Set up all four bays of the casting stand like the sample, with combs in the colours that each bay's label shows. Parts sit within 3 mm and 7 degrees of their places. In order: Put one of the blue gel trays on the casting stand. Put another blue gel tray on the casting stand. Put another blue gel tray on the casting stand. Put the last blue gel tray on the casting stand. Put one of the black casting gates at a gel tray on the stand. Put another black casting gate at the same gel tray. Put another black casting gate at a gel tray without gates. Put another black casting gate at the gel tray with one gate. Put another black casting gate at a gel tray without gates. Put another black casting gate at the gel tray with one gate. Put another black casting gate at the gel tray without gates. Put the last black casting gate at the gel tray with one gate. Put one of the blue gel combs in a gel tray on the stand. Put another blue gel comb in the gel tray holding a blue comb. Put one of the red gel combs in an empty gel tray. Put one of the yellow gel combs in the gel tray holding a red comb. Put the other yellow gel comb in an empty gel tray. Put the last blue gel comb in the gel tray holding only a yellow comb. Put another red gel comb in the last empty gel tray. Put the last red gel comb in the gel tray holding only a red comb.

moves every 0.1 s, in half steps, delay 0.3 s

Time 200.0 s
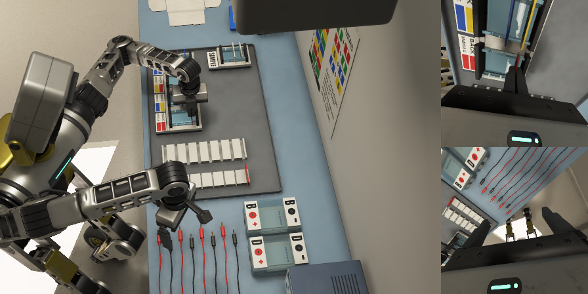C556 R476810401500600500458500409110e407771387 L476878538500600500599500512012e419844578

L498480499
L503458495
L509432487
L524426470
L545440446
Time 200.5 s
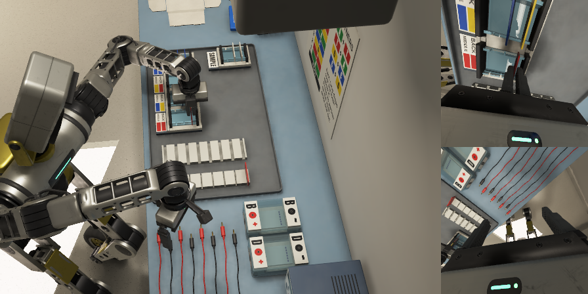C556 R476810401500600500458500409110e407771387 L476876538500600500599500512007e421843577

L559464427500500500507
L566484419
L567496415
L568500413e575416439
L568502413498502499500
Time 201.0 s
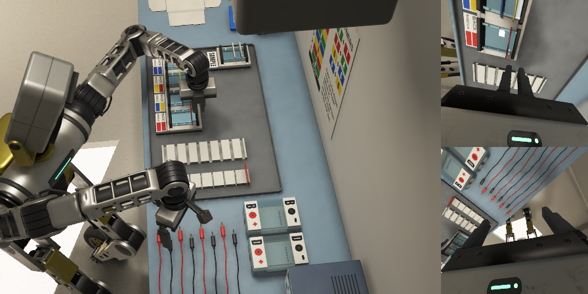C556 R476810401500600500458500409110e407771387 L487861525500600500599500512014e440822573

L568504413
L569506416e559440413
L567514415e556446403
L565526421e551466403
L561540428
